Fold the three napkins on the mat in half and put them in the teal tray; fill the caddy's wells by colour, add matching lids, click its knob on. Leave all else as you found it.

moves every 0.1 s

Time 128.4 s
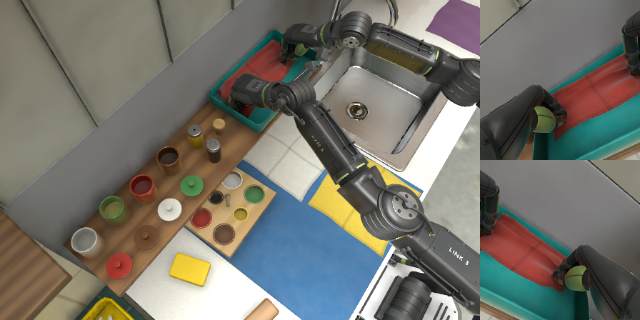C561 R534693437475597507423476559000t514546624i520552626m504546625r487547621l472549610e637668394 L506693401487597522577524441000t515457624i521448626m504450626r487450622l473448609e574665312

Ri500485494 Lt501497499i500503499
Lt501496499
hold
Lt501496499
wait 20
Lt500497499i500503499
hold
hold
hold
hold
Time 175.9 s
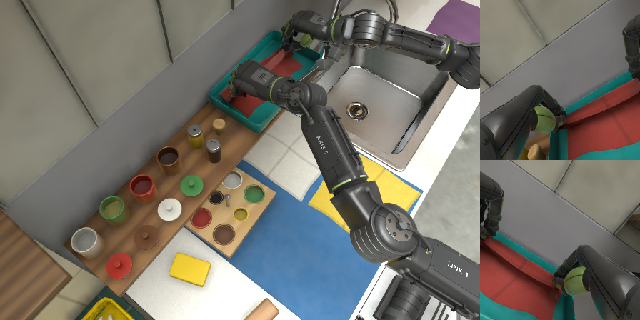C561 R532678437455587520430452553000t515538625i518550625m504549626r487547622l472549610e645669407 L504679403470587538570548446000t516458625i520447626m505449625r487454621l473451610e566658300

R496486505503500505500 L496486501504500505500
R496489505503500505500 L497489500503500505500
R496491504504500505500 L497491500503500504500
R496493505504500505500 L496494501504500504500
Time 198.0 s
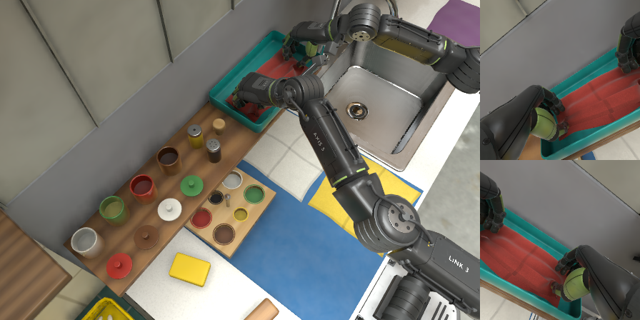C561 R539687432480598502422483560021t515529624i521565626m504565625r488565622l472568609e641666402 L511688397493598519578517440021t515471624i521435625m504435626r487435621l473433610e568658304

R503489499 L503488498
R503489498 L503489498
R503490498 L503490498
R503491498 L503491498
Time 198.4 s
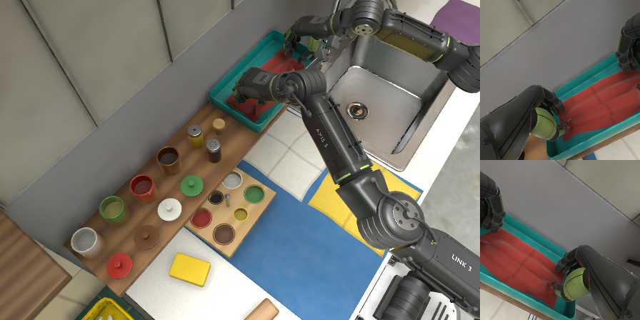C561 R539683432480598502422483560021t515529624i521565626m504565625r488565622l472568609e640664401 L512684397493598519578517440021t515471624i521435625m504435626r487435621l473433610e569657305

R502492498 L503492498
R502493498 L502493498
hold
hold
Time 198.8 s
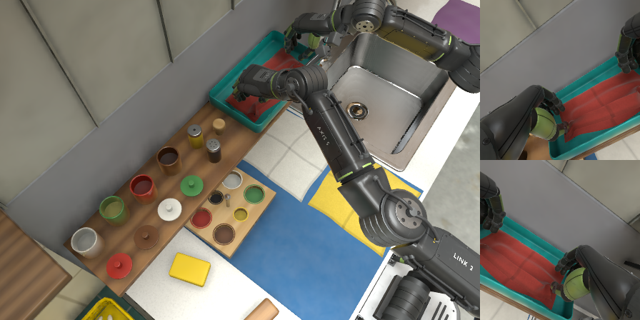C561 R539681432480598502422483560021t515529624i521565626m504565625r488565622l472568609e639662399 L512682397493598519578517440021t515471624i521435625m504435626r487435621l473433610e570656306

hold
R502500500t500502500i500497499r500498500l500497500 L501500500t500497500i500501500m500501500r500502500l500502500
R500500501t500508498i500495498m500498499r500495500l500494500 L500500501t501491498i500504499m500503499r500505500l500505500
R498501502501500502500t500505500i500495500m500495500l500495500 L499501502501500501500t500496500i500504500m500505500
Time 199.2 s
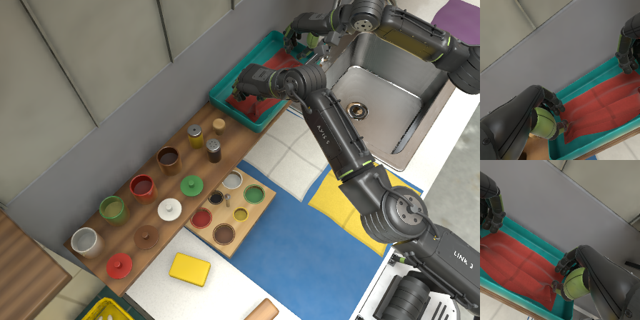C561 R539681433480598502422483560017t515531624i521562625m504564625r488563622l472565609e639662398 L511682397493598519578517440016t515468624i521437625m504436625r487437621l473435610e571656308

R497502503502500502500r500495500l500495500 L497503502502500502500t500497500i500504500m500505500r500505500l500505500
R497504505502500502500t500501501i500498501m500496501r500496500 L496504503502500503500t499499501i500503501m500505500
R495504503502500503500t500503500i500495500m500496500r500495500l500495500 L496504504502500503500t500497500i500504500m500505499r500505500l500506500
R496505503502500503500t500504500i500494500m500495500r500495500l500495500 L497504503502500502500t500496500i500505500m500505500r500505500l500506500
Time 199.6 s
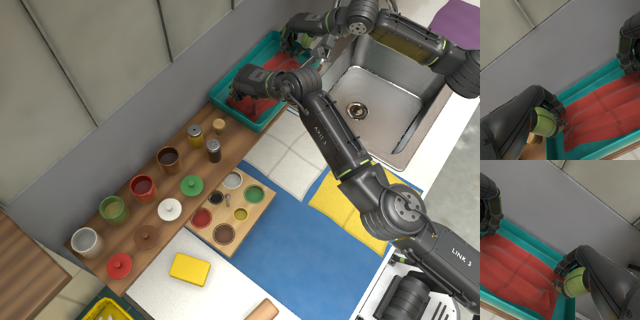C561 R535683435476597505422478559007t515536624i521557626m504558625r488556622l472558609e637662395 L508684400489597522577522441006t515463624i521442625m504444625r487444622l472442610e572658310

R498505503t500504500i500494500m500495500r500495500l501495500 L498504502501500502500t500496500i500506500m500505500r500505500l500506499
R500505502501500501500t500504500i500494500m500495500r500495500l501496500 L499505501501500502500t500496500i500505500m500504500r500504500
R500505500501500502500t500504500m500495500r500497500 L500506501t500496500i500505500m500504500r500503500
R501508500t500504500 L500508500501500501500t500499500i500502500m500501500
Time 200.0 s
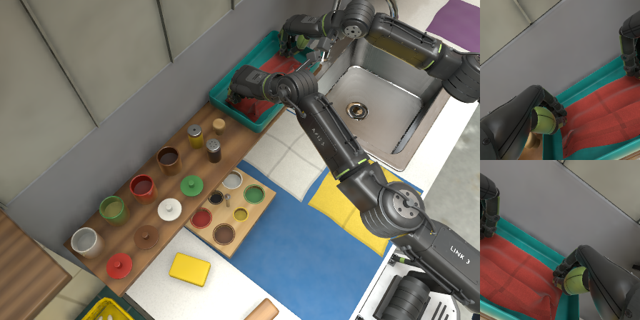C561 R533686437474596506423476559000t515540624i521552626m504552625r487551622l473553609e635663393 L506686401488597523577524441000t515460624i521447626m504449625r487448622l473447609e573660312

R502509501501500501500t500502500i500497499m500499500 L501508501t501491497i499506498m500503499
R502508500t501509497i499494498m500498499 L501508500501499501500t502483493i499511496m500505498
R503507499t501508497m500498499 L502507499t502482493i499511496
R504506498t500504499i500497499m500499500 L503506497500500500500t501492498i500506498m500501500
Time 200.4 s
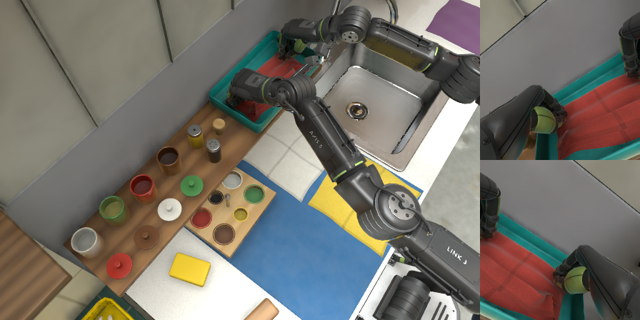C561 R533690438473596506423475559000t515542624i521551626m504550625r488551622l473553609e635666394 L506691402487596524577525441000t515456623i521448626m504451625r487449622l473447609e572662311

R506506497m500499500 L504505496t500498500i499503499m500499500
R507504496500500499500 L505504495499500499500t500499500i500503499
R507503496499500499500t501503499 L506503495t500498499
R507501495499500499500t501508497i499493497m500498499r500496500l500496500 L507501495499500499500i500503499m500501500
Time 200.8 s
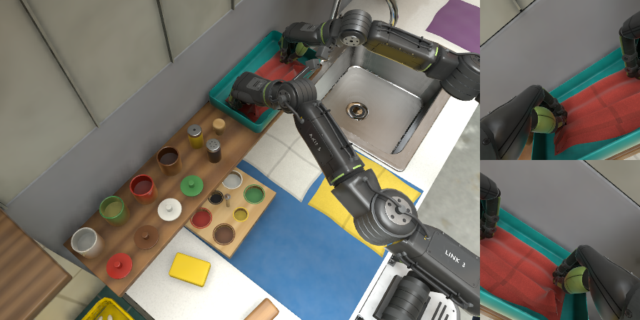C561 R534692437474596506423476559000t515541625i521550626m504550625r487551622l473553609e637668399 L507693401488597523577524441000t515458624i522448626m504450625r487449622l473447609e570663309

R508500495499500499500t502515494i499489496m500497498 L507499494499500499500e499496499
R509499493499500499500t503521491i498487494m500495497 L508498494499500499500t501493497i499505498m500502499r500504500l500504500
R510499493499500498500i498488495e504498505 L509498493499500499500t502484494i498510496m501504498
R510499493499500498500 L509499493499500498500t503478490i498514494m501506497
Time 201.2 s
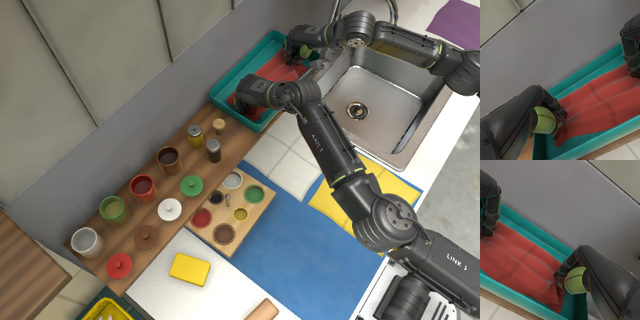C561 R537692435477597505422479559000t513543624i518550625m504549624r487547622l473549609e641669403 L510693399490597521578521441000t514456623i521449626m504451625r487453622l472450609e568660305

R510498493499500499500m501496498 L509499493t503479491
R510499492498500499500 L509500493499500499500
R510499493 L508500492499500499500
R509499493499500499500 L508499494499500499500
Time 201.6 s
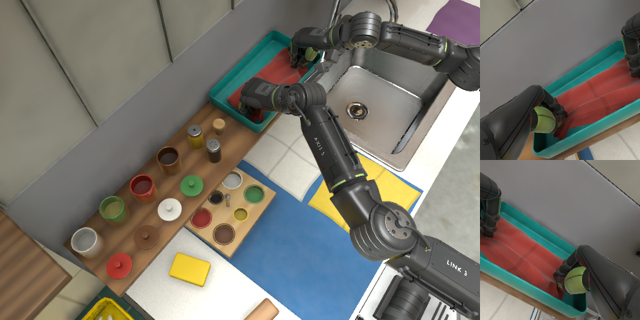C561 R540692432478597503422480560000t513542624i519549625m504549625r488547622l473549609e644669407 L513693397491598520578519441000t514455623i521448626m504451625r487453622l473451609e566659301

R508499495 L507498495499500499500
R505499496 L506499496
R504499497
R503499498 L502499498
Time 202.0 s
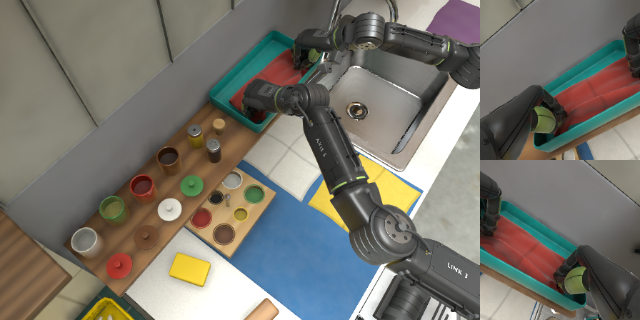C561 R542692431479598503422481560000t513542624i519549625m504549625r488547622l473549609e646670408 L514693396492598520578518440000t514455623i521448626m504451625r487453622l473451609e565658299

hold
hold
hold
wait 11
R502497499 L502496499
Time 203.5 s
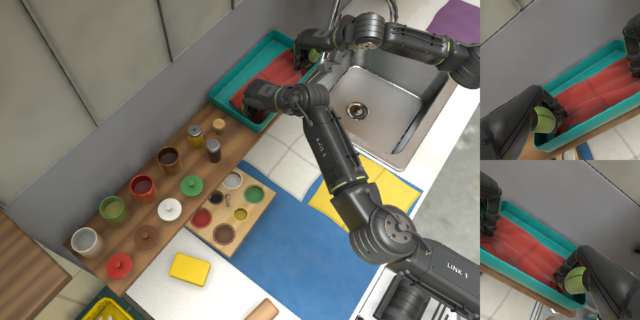C561 R542692431479598503422481560000t513542624i519549625m504549625r488547622l473549609e646670409 L515693396492598519578518440000t514455623i521448626m504451625r487453622l473451609e565658299

R501494499 L501494499
R501489499 L501490499
R501487500 L501488499
R501486500 L501486499
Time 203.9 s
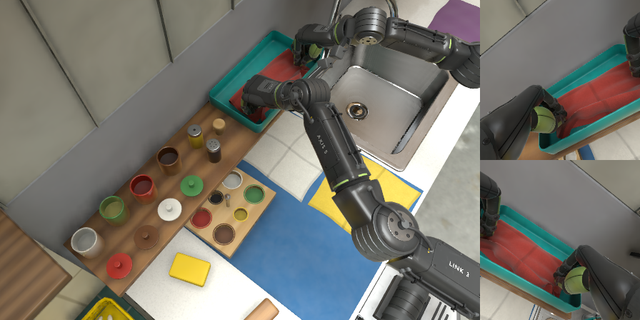C561 R542688431479598503422481560000t513542624i519549625m504549625r488547622l473549609e645668407 L514689396492598519578518440000t514455623i521448626m504451625r487453622l473451609e566657300

R501486499500500499500 L502485499i499514494
R502486499t503513495i501491496m500499499r500502500l500502500 L502485499500500499500t503487495i499510496m500503498r500498500l500498501
R503485499t502501498i501500499m500505500r500507500l499507500 L502485497t501500499i499500499m500497500r500493500l499494501
R504484499499500500500t501493500i502510501m499508501r500511501l500507500 L504483496t500509501i501491501m500492501r500492500l500493500
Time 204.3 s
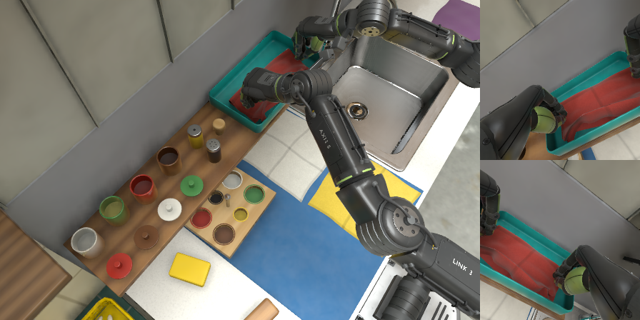C561 R542682431480598502422482560000t513540623i521549625m504552624r488551622l472553609e644664405 L514682395493598519578517440000t514456623i521447626m504449625r487449621l472447610e568655302

R505483498t501493500m500508501r500508500l500506500 L505483495t500509501i500493501r500492500l500494500
R506484497t501493501i501511501m500506501r500506500l500507500 L505484495499500499500t500509501i500495500m500493501r500493500l501494500
R505487498500500499500t500495501i500506500m500505500r500505499l500507500 L505485495t500507501i500497499m500495500r500494500l500493500
R504490499m500503500 L505488496t501503501i500499499
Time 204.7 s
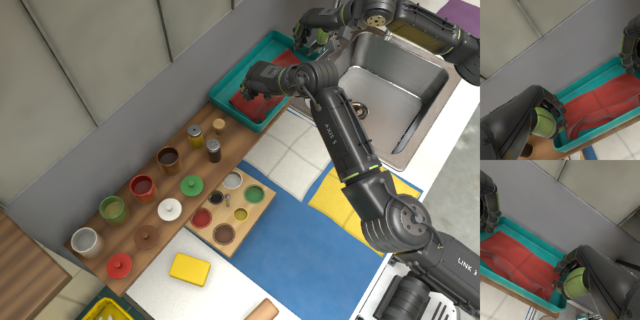C561 R544676431480598501422483560012t514533624i521561626m504560625r488560621l472562609e643660403 L516676394494598518578516440011t514466624i521440626m504440626r487440621l473439609e569652302

R504493499r500502500 L503492496
Rt501500500
Ri500499499
hold
hold
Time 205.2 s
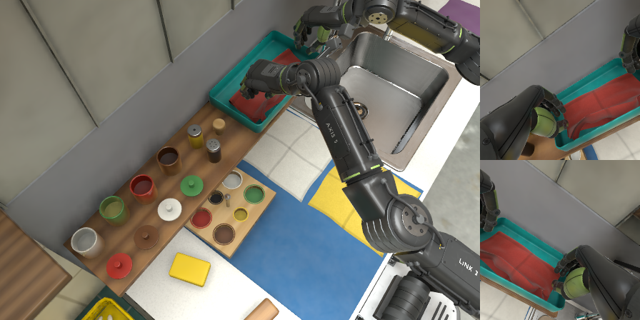C561 R544675431481598501422484560013t515533624i521560625m504561625r487561622l472563609e643660403 L516675394494598518579516440012t515467625i521440626m504439626r487439621l473437609e569651302

R506499495t500498500i500503500m500502500r500502500l500502500 L506500496t500503500i500497500m500498500r500497500l500498500
R511501491t500496500i500505500m500505500r500504500l500505500 L510501492t500505500i500496500m500496500r500496500l500496500e495496488
R517503488m500504500r500504500 L516502486500501500500i500496500m500496500r500496500l500496500
R522504483500501499500t500495500i500505500m500505500r500505500l500505500e520504518 L522504482t500504500i500496500m500496500r500496500l500496500
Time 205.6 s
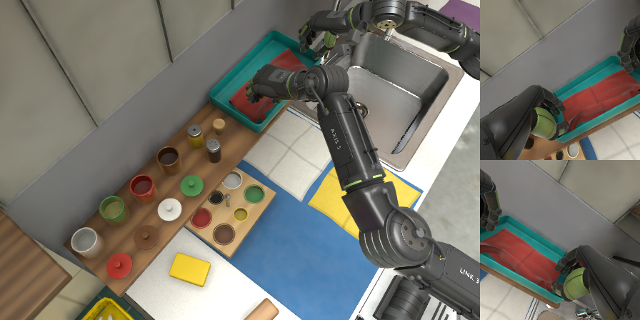C561 R549676427480598502422483560021t515529624i521565625m504565625r487565622l472568609e648662408 L521676390494598519578516440021t515471625i521436626m504435626r487435621l473433609e567649295

R526505479 L526506479499500500500t500503500i500496500m500497500r500496500l500497500
R528506478t500495500i500504500m500504500r500504500l500504500 L528507477499500500500t500504500i500496500m500496500r500496500l500496500
R529508479r500503500 L528507478t500504500i500496500m500496500r500497500l500496500
R527509479t500497500i500503500m500503500r500503500l500503500 L527509479499501500500t500504500r500497500e496497477
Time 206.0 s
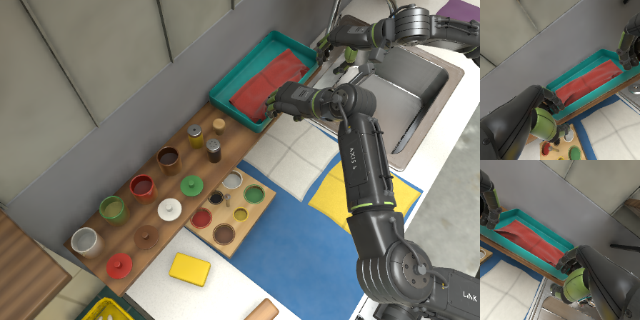C561 R561679417481598502422483561030t515524624i521569625m504569625r487570622l472572609e658664417 L533679380494598518578516439030t515475625i521431626m504431626r487430621l473428609e563648281

R525511480 L525512481m500498500l500498500e497498480
R525514481t500498500i500502500m500502500r500502500l500502500 L524514481i500498500m500498500r500498500l500498500e497500482
R525518481 L524517481
R525522481t500498500i500502500m500502500r500502500l500502500 L525521481t500502500i500498500m500498500r500498500l500498500
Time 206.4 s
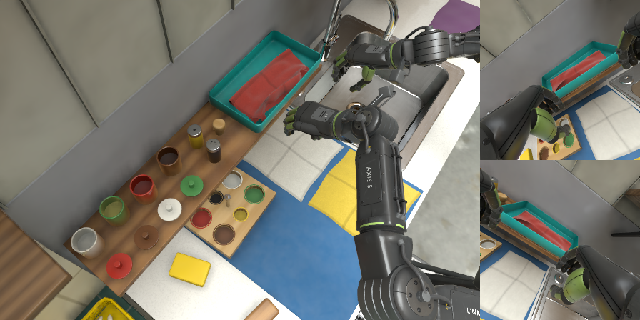C561 R570685410481598502422483561034t514522624i521571625m504572625r487572622l472574609e666668422 L542685373493598518577516439034t515477625i521429626m504429626r487428621l473426609e561647272

R525525480500500499500m500501500r500501500 L526525480
R526528480t501498500m500502500r500501500l500502500e514510507 L526528480499500499500t500502500i500498500m500498500r500498500l500498500
R526530480499500499500m500501500r500501500 L525531481
R526532481t500498500i500502500m500502500r500502500 L525533481499500499500t500502500r500498500
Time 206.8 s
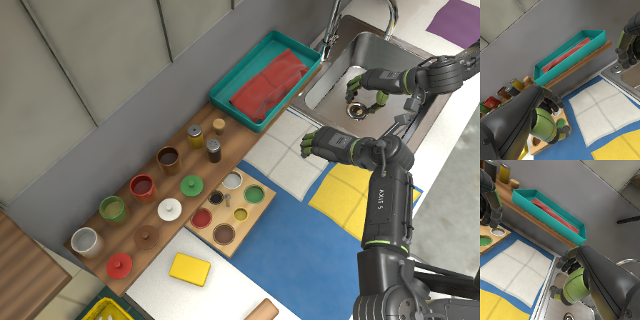C561 R581698402481598502422484561038t515520624i521573625m504574625r487574622l472576609e673674425 L553698365494598517578515439038t515479625i521427626m504426626r487426622l473424609e559651265

R526533481499500498500m500501500l500501500 L525534481m500499500r500499500e496509492
R525534481t500498500m500501500r500502500l500502500 L524534482499500499500t500502500i500498500m500498500r500499500l499498500
R523533482499500499500m500501500 L523533483
R522533483t500498500i500501500m500502500 L522533483499500499500t500502500r500498500l500498500
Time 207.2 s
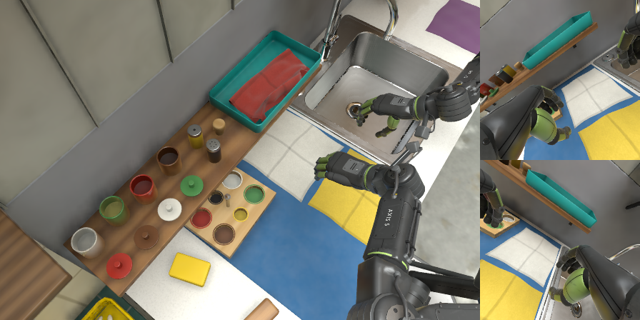C561 R592713393483599501422486561041t515519624i521575625m504575625r487576622l472578609e677681427 L564713357495599516578514439041t515481625i521425626m504425626r487425622l472422609e558656262

R520531485499500499500r500501500 L520531484499500498500l500499500
R519530486499500499500 L519530486e497513502
R518530486499500498500 L518531486499500499500e497513504
R518531487499500498500 L517531487499500499500e497517506
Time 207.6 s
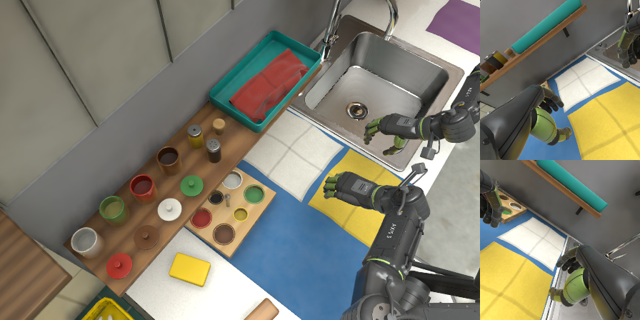C561 R600727387485599500422488561044t515517624i521576625m504576626r487577622l472578609e680689428 L572727350497599515578512439043t514482625i522424626m504424626r487423622l473421609e556662262

R517532487498500498500 L516532488498500498500e496518505
R517533487498500498500 L516533487498500498500e497519506
R515531488499500498500 L515531488498500498500e497520505
R513527490499500498500 L513528490e498517507
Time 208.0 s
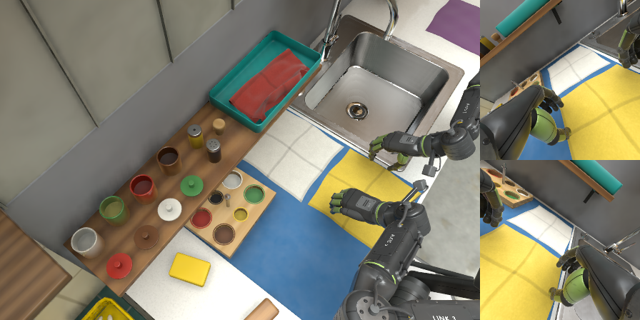C561 R608743381488599497422492562044t515517624i521576625m504576626r487577622l472578609e682697427 L580743344500599512578507438043t514482625i522424626m504424626r487423622l473421609e555671265

R510520492 L509521493499500499500e498512504
R507512495499500499500 L506512495
R504506497 L504506497
hold
